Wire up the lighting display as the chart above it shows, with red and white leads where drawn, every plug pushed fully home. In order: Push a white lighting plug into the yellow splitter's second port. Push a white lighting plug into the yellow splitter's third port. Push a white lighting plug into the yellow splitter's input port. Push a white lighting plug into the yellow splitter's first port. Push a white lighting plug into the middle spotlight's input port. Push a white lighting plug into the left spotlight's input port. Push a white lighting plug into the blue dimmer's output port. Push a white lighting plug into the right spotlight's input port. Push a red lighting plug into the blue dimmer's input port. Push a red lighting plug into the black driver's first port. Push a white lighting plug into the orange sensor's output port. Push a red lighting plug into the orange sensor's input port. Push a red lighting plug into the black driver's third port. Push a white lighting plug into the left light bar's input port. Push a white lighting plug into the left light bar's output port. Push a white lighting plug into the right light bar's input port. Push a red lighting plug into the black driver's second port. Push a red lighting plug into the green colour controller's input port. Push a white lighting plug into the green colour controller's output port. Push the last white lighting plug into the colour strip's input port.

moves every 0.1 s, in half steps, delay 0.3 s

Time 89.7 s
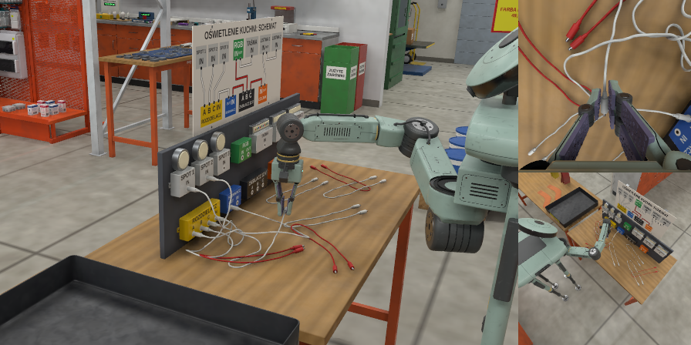C519 R524654633499600504401499513011e615602634

R437426517502410500500e429492486
R419454531504410501500e413502483
R407484539504418501500e402514480
R407508543504434503500e404518476
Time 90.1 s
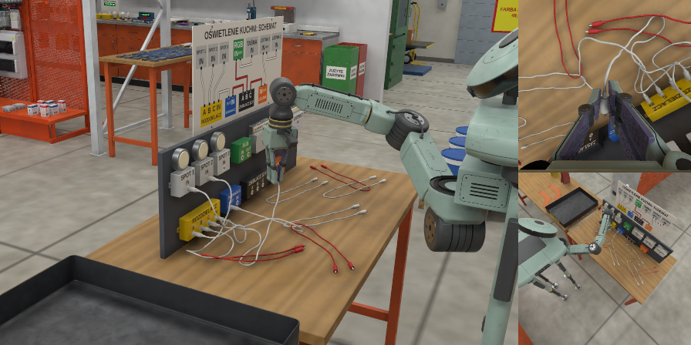C519 R515630633496600504415499448011e605596631

R424522538504462503500e425516477
R448522525504486503500e450512483
R472516514
R491508507502500500500
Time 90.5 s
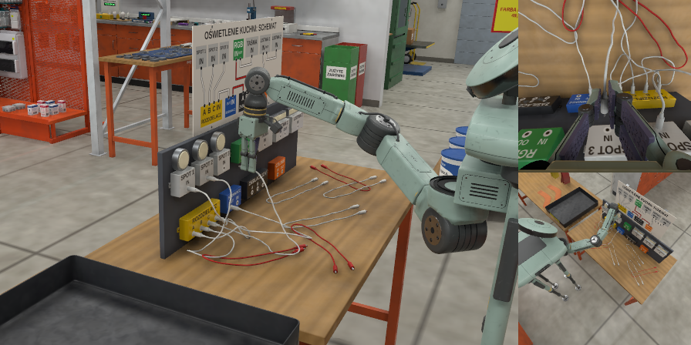C519 R496628641494600502454499411011e585598626

hold
hold
hold
hold
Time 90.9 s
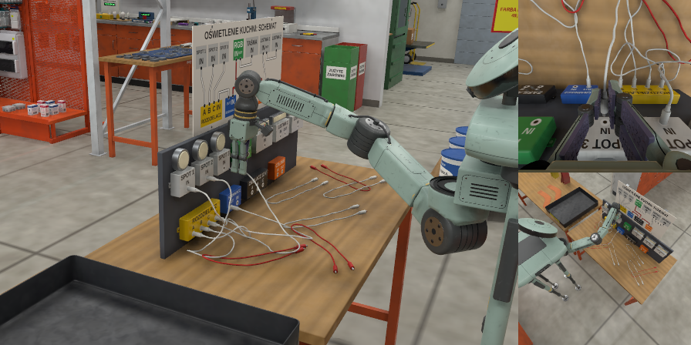C519 R491630643494600503457500410011e578600623

hold
R498502500
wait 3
R491498505500496500500
R483498508498494498500
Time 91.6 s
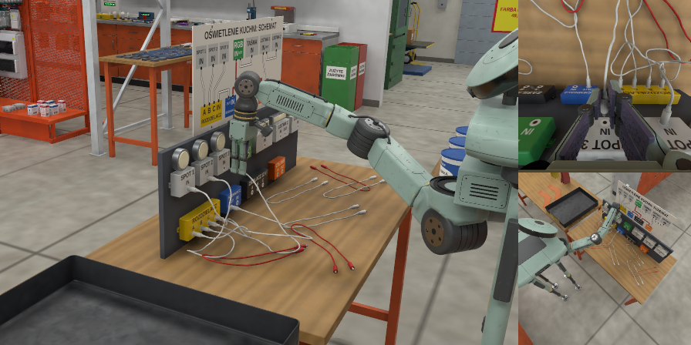C519 R491630643494600503457500410011e578600623

R481500507
R485502506502500500500
R491500505503500505500
R493498503503500508500
